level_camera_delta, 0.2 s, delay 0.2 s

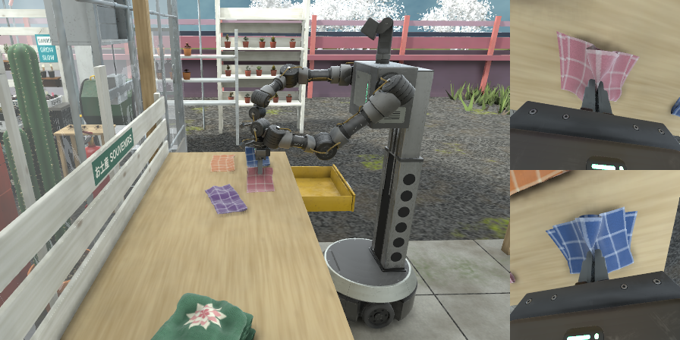R 15 617 1929, 0 100 0, -4 0 100, 2. L 26 616 1595, 0 100 0, -5 0 100, 2. Base. Camera 1486, 0 36 93, 100 0 0

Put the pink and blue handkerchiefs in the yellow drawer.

R500464500500500500498 L500464501500500500498 B500500500
